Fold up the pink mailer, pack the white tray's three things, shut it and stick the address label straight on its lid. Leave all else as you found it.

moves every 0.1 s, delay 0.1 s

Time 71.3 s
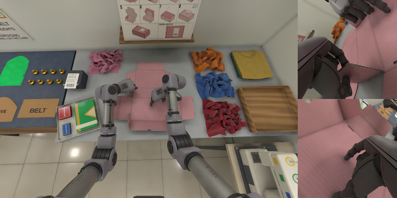C569 R513689316500600497403499475049t514503624i524590626m505544574r489540566l473538560e533639248 L472682339513588546406525477000t511465608i521454608m505454562r488457556l472460550e451648235 E500569

R506515497t489486496
Rt490487496
hold
Rt495493498i500499500 L502505495
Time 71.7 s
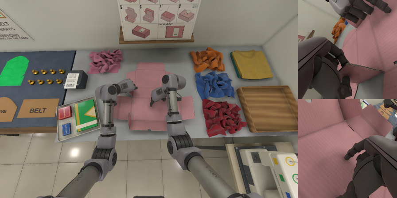C569 R514690316499600496403498474059t507494622i525592626m505544574r489540566l473538560e534639248 L472682339513588546406525477000t511465608i521454608m505454562r488457556l472460550e451648234 E500569

Rt499499499 L503501493499500500500
Rt501502500i500497500 L503498489
Rt503505500i500496500 L503495485t508481489i499515487
Rt504506501i499495500 L502495481499500500500
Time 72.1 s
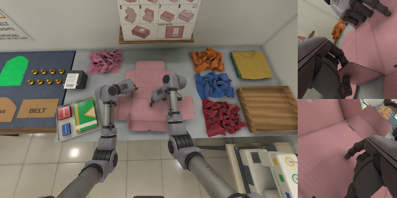C569 R514690316499600497404498473058t508495621i525593625m505544574r489540566l473538560e534639248 L472681336512588546406525477000t512464609i521453609m505454562r488457556l472460550e452649232 E500569

Rt505505501i499494501 L502495479
Rt505505501i499493501 L501497478
Rt506504501i499493501 L501498478
Rt506504501 L502500477
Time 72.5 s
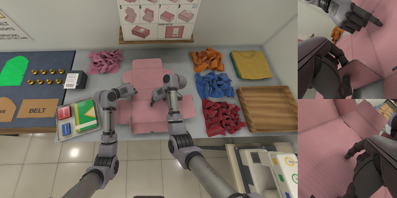C569 R515690316499600497404498473055t511498622i525591625m505544574r489540566l473538560e534639248 L472679329512588546406525477000t512465609i521453609m505455563r488457556l472460550e453651224 E500569

Rt506505501i499494501 L502502477
Rt505505501i499494501 L502505477
Rt505505501 L501507479
L501507483
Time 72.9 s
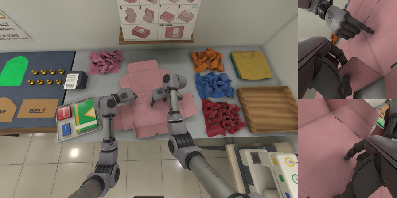C569 R515690317499600497404498472053t515498623i524589626m505544574r489540566l473538560e534639248 L472680321512588546406525477000t512465609i521453610m505455563r488457556l472460550e454652217 E500569

Rt503505500
Rt502506500 Lt508482489i499517484
Ri500497500 L502506493
Rt501506501
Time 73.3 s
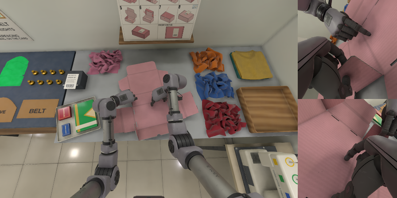C569 R515690317499600497404498473052t516500624i524589626m505544574r489540566l473538560e534639248 L472680320512588546406525476000t512465608i521453610m505455562r488457556l472460550e454652216 E500569

Rt501507501
hold
Rt501508501i500498500 L501505496
Rt501509501i500499500 L498506504
